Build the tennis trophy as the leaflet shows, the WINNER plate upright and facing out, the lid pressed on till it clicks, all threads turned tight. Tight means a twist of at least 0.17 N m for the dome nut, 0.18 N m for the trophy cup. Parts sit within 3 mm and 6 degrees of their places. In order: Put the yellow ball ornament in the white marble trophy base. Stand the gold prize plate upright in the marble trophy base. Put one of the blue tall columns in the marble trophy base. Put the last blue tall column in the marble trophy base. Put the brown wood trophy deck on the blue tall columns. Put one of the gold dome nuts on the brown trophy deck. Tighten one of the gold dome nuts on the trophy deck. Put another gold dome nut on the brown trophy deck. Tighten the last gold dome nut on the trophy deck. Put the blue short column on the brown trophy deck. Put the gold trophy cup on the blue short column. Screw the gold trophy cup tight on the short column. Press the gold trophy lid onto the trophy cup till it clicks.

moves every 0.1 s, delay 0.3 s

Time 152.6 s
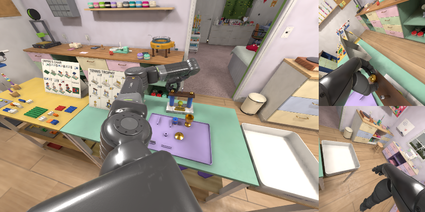C542 R625556228500600500591500541096t515488623i521606624m504606625r487607622l472604602e601544147 L522610410500600500592499461028t515475625i524432625m506431626r490460566l479461559e476560363 E566542

L499497499500450500500e545481497
L500496500500459500500e537488494
L499498499500473500500e526495496
L499498498500481500500
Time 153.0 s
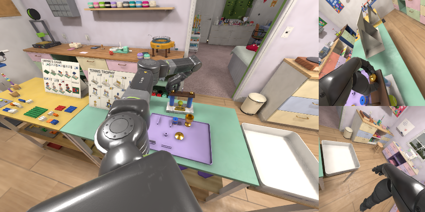C542 R625556228500600500591500541096t515488623i521606624m504606625r487607622l472604602e601544147 L522610410500600499598500519028t515475625i524432625m506431626r490460566l479461559e491551362 E566542

L498498498500483500500e517499496
L498499498500482500500e521501495
L499499499500482500500
L500498499500485500500
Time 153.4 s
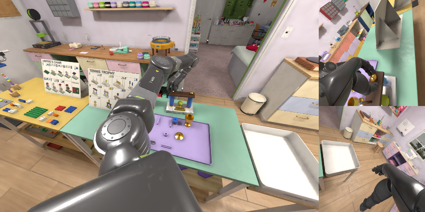C542 R625556228500600500591500541096t515488623i521606624m504606625r487607622l472604602e601544147 L521610410500600499587500549028t515475625i524432625m506431626r490460566l479461559e500550361 E566542

L500499499501491500500
L500497499501497500500
hold
hold
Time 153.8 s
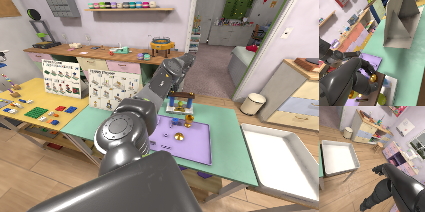C542 R626558228500600500591500541096t515488623i521606624m504606625r487607622l472604602e601545147 L522611410500600500575500566028t515475625i524432625m506431626r490460566l479461559e508553358 E566542

hold
hold
hold
L499499498
hold
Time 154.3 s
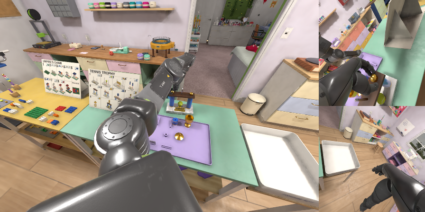C542 R626557228500600500591500541096t515488623i521606624m504606625r487607622l472604602e601545147 L522611411500600500575500566028t515475625i524432625m506431626r490460566l479461559e508553358 E566542

hold
hold
hold
L499498499500503500500t500495500i500505500m500505500
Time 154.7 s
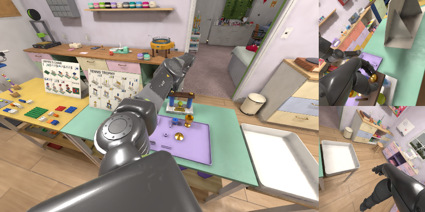C542 R626557228500600500591500541096t515488623i521606624m504606625r487607622l472604602e601545147 L522611410500600500575500566028t515475625i524432625m506431626r490460566l479461559e507553359 E566542

L499498499501507500500t500494500m500506500
L499497499501514500500i500505500m500506500
L499498498500522500500m500502500
L499498498500535500500t501487496i499507498m500507497r500500498l500499499
L500498498500547500500t502475490i498512496m500512494r500500497l501500497
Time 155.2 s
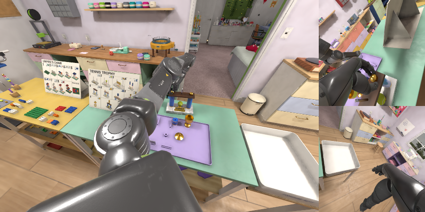C542 R626558228500600500591500541096t515488623i521606624m504606625r487607622l472604602e601545147 L521611410500600500579500561020t515471625i524436626m506435626r490460566l479461559e503549360 E566542

L500498498500554500500t502472488i498513495m500513493e455489506
L500498498500557500500t501473489i498514495m499513494r500500497l501499497
L500497498500557499500t501474490r500500497l501499497e448505503
L500498498500558499500t501473490
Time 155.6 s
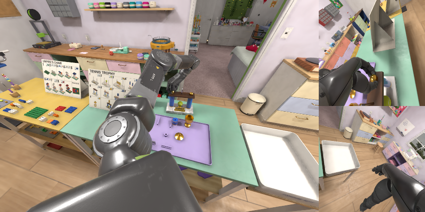C542 R625557228500600500591500541096t515488623i521606624m504606625r487607622l472604602e601545147 L521611410500600500599500515017t516469624i523437625m506437625r490460564l479461558e490543362 E566542

L499497498500557500500t501474490r500500497l500500498
L499497498501557500500t501475491i498512496m501511496l500500498
L499497498501557500500t500476491r500499497l500500498
L499497498500558500500t500477492m500510496r500499497l500499498
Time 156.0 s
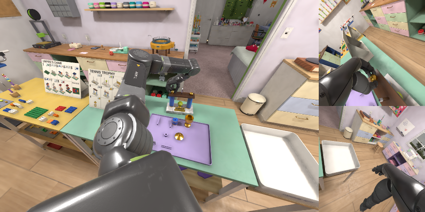C542 R626557228500600500591500541096t515488623i521606624m504606625r487607622l472604602e601545147 L522611410501600499581499441016t516469624i524438625m505438625r490460561l479460554e470545362 E566542

L499498498500558500500t500479492i499511496
L499498498500557499500t500480493i499510497r500499498
L499498498500555499500m500510496l500499499
L499498499500552499500r500499499e473507486
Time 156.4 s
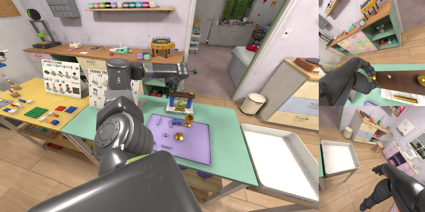C542 R626557228500600500591500541096t515488623i521606624m504606625r487607622l472604602e601545147 L522611410500600499516499401016t516469624i523437625m506437626r490459558l479459552e449554357 E566542

L500498499500549499500t500481494r499498499
L500497499500546499500
L500497499499544499500
L500498500499543499500t500482494
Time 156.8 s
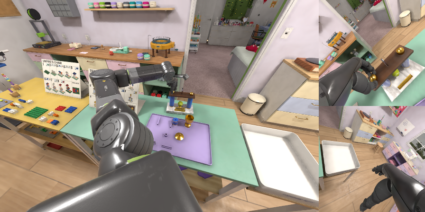C542 R626557228500600500591500541096t515488623i521606624m504606625r487607622l472604602e601545147 L522611410499600500446499416016t516468624i524437625m506437626r490458556l478458551e439558351 E566542

L500498499499543500500m500509496
L500498499500545500500t500483494i498509497
L500498499500549500500
L500498500500552500500
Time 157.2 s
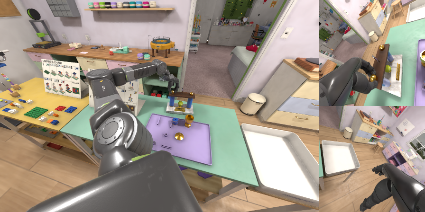C542 R626557228500600500591500541096t515488623i521606624m504606625r487607622l472604602e601545147 L521611410499600499408499460017t515469624i524438625m506437626r490457556l478458551e441557353 E566542

L500497500500555500500t501483494
L500497500500556500500t501481494i498510497m500510496
L501497500500551499500
L501497500500544500500t501480493
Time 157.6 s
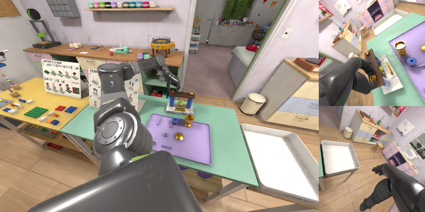C542 R626557228500600500591500541096t515488623i521606624m504606625r487607622l472604602e601545147 L521611410499600500403499524017t515469624i524438625m506437626r490457556l478458551e457552359 E566542

L501497499500536500500
L500497498500522500500
L500497497t500481494
L500497497501502501500
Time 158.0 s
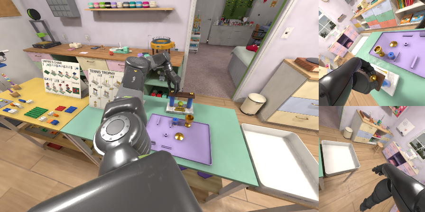C542 R626557228500600500591500541096t515488623i521606624m504606625r487607622l472604602e601545147 L521611410500600500438500579017t515469624i524437626m506437626r490457556l478458551e483553363 E566542

hold
Lt500482494i499509497m500508497
Lt500484495i499508498m500507497
L500497498500498500500t500493498i500504499m500503499
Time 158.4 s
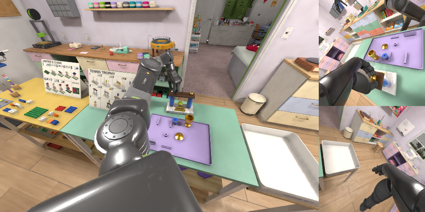C542 R626557228500600500591500541096t515488623i521606624m504606625r487607622l472604602e601545146 L521611410500600500449500586017t515469625i523438625m506438626r490457556l478458551e486553362 E566542

L500497498500495500500t500501500i499500500m499500500
L499497498500488500500i500499500m500499500
L499498499500480500500t500501500i499498500m500498500
L498498499500467500500t500501500i500497500m500497500
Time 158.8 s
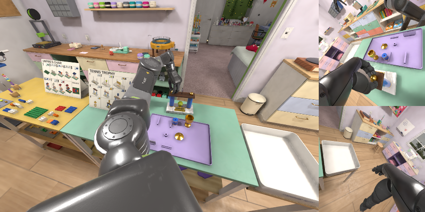C542 R626557228500600500591500541096t515488623i521606624m504606625r487607622l472604602e601545146 L521611410499600500448500585018t516470625i524438626m506437626r490457556l478458551e485553363 E566542

L498499499500453500500t500503500i500496500m500496500
L498498498501444500500t500504500i500496500m500496500r500502504l500502504
L498499497501443499500t500502500r500501503l500501503
L500498497501445499500r500502507l501502506
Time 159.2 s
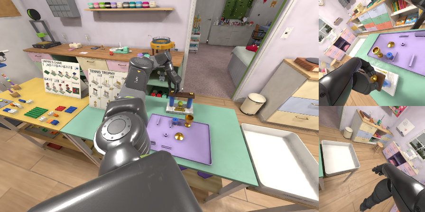C542 R626557228500600500591500541096t515488623i521606624m504606625r487607622l472604602e601545147 L521611410499600500423499564023t515473625i523435626m506435626r490457556l478458551e466551362 E566542

L500499498501450499500r500500504
L501498499501453499500r500500504l500500503
L501499499500456499500r500500502l500500502e480504488
L501498499500456499500r500500502l500500502
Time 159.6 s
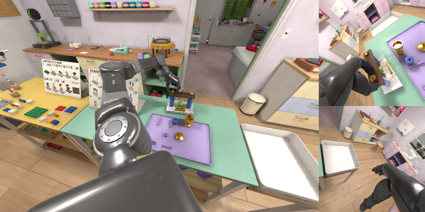C542 R626557228500600500591500541096t515488623i521606624m504606625r487607622l472604602e602545147 L521611410499600499400499495029t515475625i523432626m506432626r490459561l478460555e445555355 E566542

L501499499500457500500l501501502
L501499499500456500500r500500502
L502499499500455500500r500501501
L502498500501453500500
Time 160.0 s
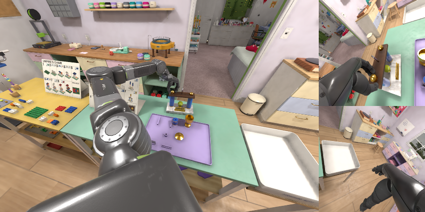C542 R626557228500600500591500541096t515488623i521606624m504606625r487607622l472604602e601545147 L521611410500600499420499440029t515475625i523432626m506432626r490459564l478461558e438556351 E566542

L501499500501448500500r500501501
L501499500500442500500
L501499500500438501500
L501499501500437501500e554493520
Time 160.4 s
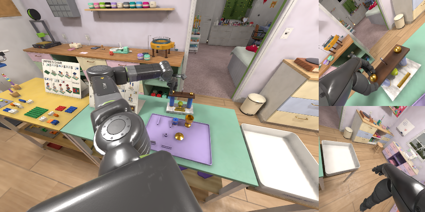C542 R626557228500600500591500541096t515488623i521606624m504606625r487607622l472604602e601545147 L521611410500600499469499405029t515475625i523432626m506432626r490460566l479461559e443554354 E566542

L501499500500437501500
Re499499499 L500498500500437501500e558492512
L500499499499437501500
L500498499499437501500
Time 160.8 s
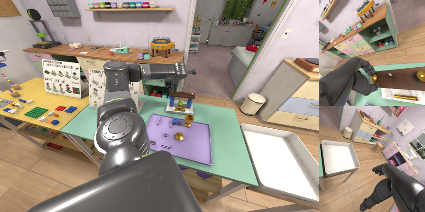C542 R626558228500600500591500541096t515488623i521606624m504606625r487607622l472604602e601545147 L522611410502600500548499412029t515475625i523432626m506432626r490460566l479461559e462552361 E566542

L500499498499438501500
L500499498499440501500e551502497
L499499498499446500500e547497496
L499498498500452500500e544494494
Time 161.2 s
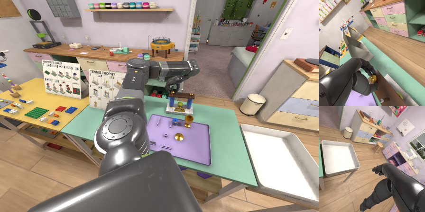C542 R626559228500600500591500541096t515488623i521606624m504606625r487607622l472604602e601545147 L522612411501600501598499478029t515475625i523432626m506432626r490460566l479461559e483553363 E566542

L499497499500460500500e541497490
L500496500501475500500
hold
hold
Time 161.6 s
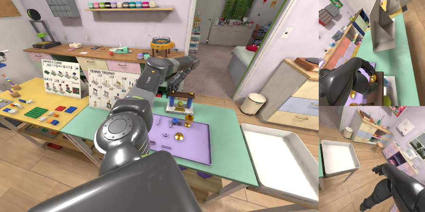C542 R626557228500600500591500541096t515488623i521606624m504606625r487607622l472604602e601545147 L521611410500600500588500547029t515475625i523432626m506432626r490460566l479461559e500551361 E566542

hold
hold
Lt500498500i500502500m500502500
L499499498500503500500t500493500i500506500m500506500
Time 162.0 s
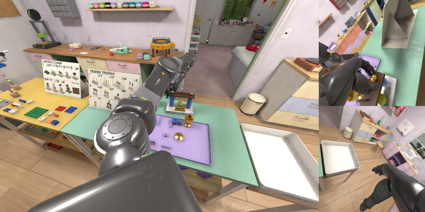C542 R626558228500600500591500541096t515488623i521606624m504606625r487607622l472604602e601545147 L521611411500600500580500560029t515475625i523432626m506432626r490460566l479461559e503552360 E566542

L499499498500507500500
L499498498500514500500t500494499i500506499m500506499
L499498498500523500500t500491497i500504498m500504498r500500499
L499498498500538500500t501481493i499509497m500508496r500500497l500500498e471481504
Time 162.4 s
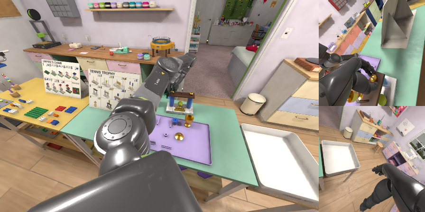C542 R626558228500600500591500541096t515488623i521606624m504606625r487607622l472604602e601545147 L521611410500600500583500556020t516471625i523436626m506436626r490460566l479461559e502551360 E566542

L499498499500551500500t502475491i498511496m500511495l501500497
L499498498500559500500t502473489i498513495m500512494r500500497
L499498498500561500500t502471488i498514495m500513494r500500497l501499497
L499498498500560499500t502472488r500500497e445508501
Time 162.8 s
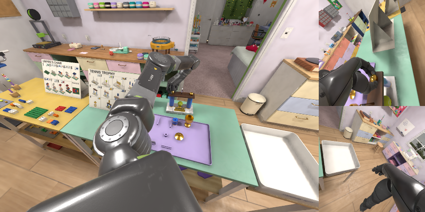C542 R625558228500600500591500541096t515488623i521606624m504606625r487607622l472604602e601545147 L521611410500600500599500513017t516469624i524437625m506438625r490460564l479461558e491545362 E566542

L499498498500560499500r500500497l500500498
L499498499500560500500t502473489m499512494r500500497l500500498
L500498498501561500500t502474490i498512496m499511495l500499498
L500498498500560500500t502475490r500499497l500499498
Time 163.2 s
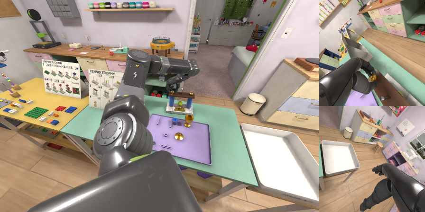C542 R626558228500600500591500541096t515488623i521606624m504606625r487607622l472604602e601545147 L521612410501600499577499437016t516469624i524437625m507438625r490460561l479460555e470546362 E566542

L499498498500560499500t501476491m500510496l500499498
L499498498500560499500t501477491i498512496
L499498498500559499500t501478492m500510496r500499499l500499499
L500498498500553499500l500499499
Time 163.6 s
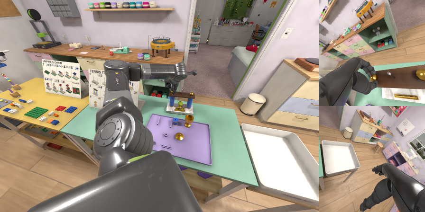C542 R626558228500600500591500541096t515488623i521606624m504606625r487607622l472604602e601545147 L522612410500600499507499400016t516468624i524437625m506438625r490459558l478460552e450554357 E566542

L500498498500547499500t501479492r500499499
L500498498500544499500
L500498499499543500500
L500499499499543500500t502478492m499511495r499498499
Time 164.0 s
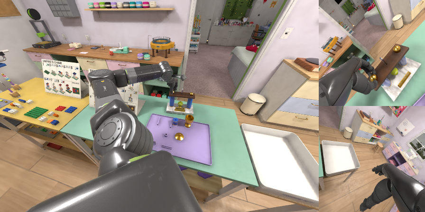C542 R626557228500600500591500541096t515488623i521606624m504606625r487607622l472604602e601545147 L521611410499600500439500421016t516468624i524437625m506437625r490459557l478458551e439559351 E566542

L500499499499544500500
L500499498499546500500
L500499498499548500500
L499499499499551500500t502477491i498513496m500511495
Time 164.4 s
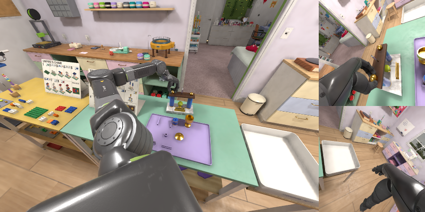C542 R626558228500600500591500541096t515488623i521606624m504606625r487607622l472604602e601545147 L521612410499600500403499475016t516468624i524437625m505438625r490457556l478458551e441558353 E566542

L499498499499555500500
L500498499499555500500
L500497499500553500500
L500498498500544500500
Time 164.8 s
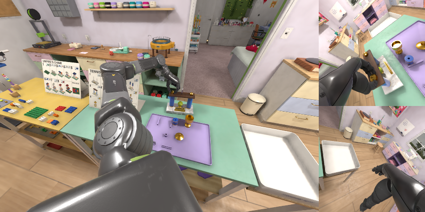C542 R626558228500600500591500541096t515488623i521606624m504606625r487607622l472604602e601545147 L521612410499600500406499534016t515468624i524437625m505437625r489457556l478458551e457552359 E566542

L500498498500527500500
L500498497500511500500
hold
hold
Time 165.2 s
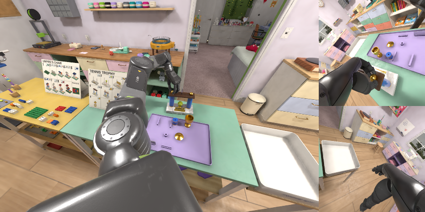C542 R626558228500600500591500541096t515488623i521606624m504606625r487607622l472604602e601545146 L521612410500600500440500580016t516468624i524437625m505438625r489457556l478458551e481552363 E566542

L499498498500497501500t501479492i498511496m500509496
L499498498500493501500t501490497i499505498m500504498
L499497497500485500500t501500500i500499500m500499500
L499497497501476500500t501501500
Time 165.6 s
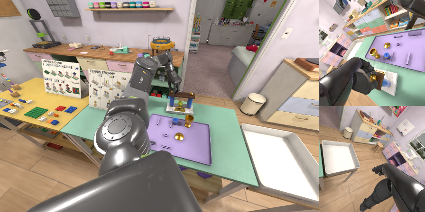C542 R626557228500600500591500541096t515488623i521606624m504606625r487607622l472604602e601545146 L521612410500600500441500581016t516468624i524438625m505438625r489457556l478458551e482552363 E566542

L499498498501462500500t501501500i500498500m500498500
L499498498500449500500t501501500i500497500m500498500
L499498498500443499500t500503500i500496500m500497500
L500498498501444499500m500498499
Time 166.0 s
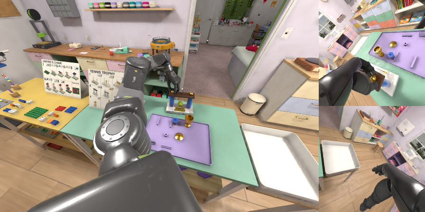C542 R626558228500600500591500541096t515488623i521606624m504606625r487607622l472604602e601545147 L521612410499600500420499560020t516471624i524436625m505436625r489457556l478458551e468551362 E566542

L501498499501448499500m500499499
L502497499501452499500
L502497498501455499500
L502497498501457499500
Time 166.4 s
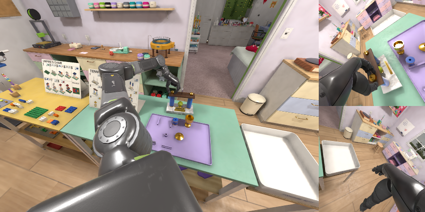C542 R626557228500600500591500541096t515488623i521606624m504606625r487607622l472604602e601545147 L521612410498600499400498492026t516474624i524433625m505432625r489457556l478458551e446555355 E566542

L501498498501457499500m500501500
L501498499501457499500r500501501l500500501e499501498
L501498499501455499500m501500501r500502504l500501504
L502498500500453500500
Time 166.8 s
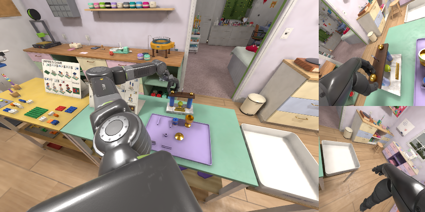C542 R626557228500600500591500541096t515488623i521606624m504606625r487607622l472604602e601545147 L521612410499600499427499432027t516474624i524432625m505432624r489457556l478458551e438556352 E566542

L502499500500449500500r500501503l501502502
L502499500500444500500l501500501
L502499500500441501500r500500501l501500500
L501498500500439501500r500500502l500500502
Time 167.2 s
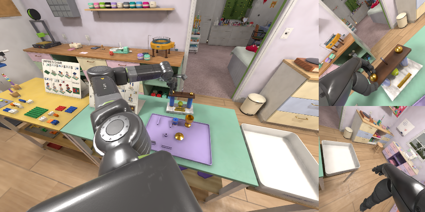C542 R626557228500600500591500541096t515488623i521606624m504606625r487607622l472604602e601545147 L521611410500600499473499404027t516474624i524432625m506432625r490459560l478460554e443555354 E566542

L501499500500439501500i499499500r500501504l501502503e556493518
L500499499500438501500t499501500r500501505l501501504
L500499499500439501500r500501503l501501503e556493510
L500499498499438501500r500500502
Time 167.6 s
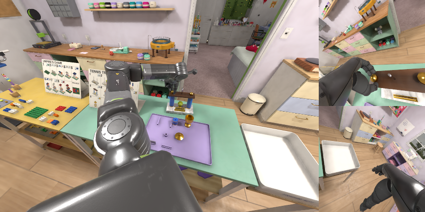C542 R626557228500600500591500541096t515488623i521606624m504606625r487607622l472604602e601545147 L521612410501600500559499419027t516474624i524432625m506432625r490459563l478461557e460553361 E566542

L500498499499439501500r500500501l500500501
L500498498499439500500
L500499498499443500500e547502496
L499499498499449501500e546497493
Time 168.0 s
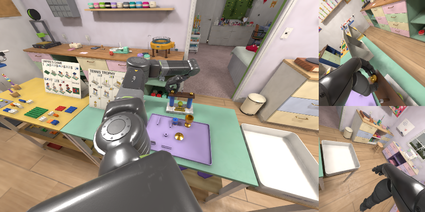C542 R626557228500600500591500541096t515488623i521606624m504606625r487607622l472604602e601545147 L521611410501600500598500479028t515475624i523431625m506432625r490460565l479461559e481551363 E566542

L499498499500455501500e546495491
L499497500501468500500
L500496500
L499498499500496500500
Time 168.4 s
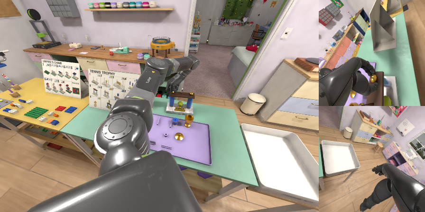C542 R626557228500600500591500541096t515488623i521606624m504606625r487607622l472604602e601545147 L521612410499600499588501548028t515475624i523431625m506432625r490460566l479461559e499551361 E566542

L499498499500500500500
hold
L500499498t500497500i500503500m500504500
L499499498500503500500t500496500i500504500m500505500
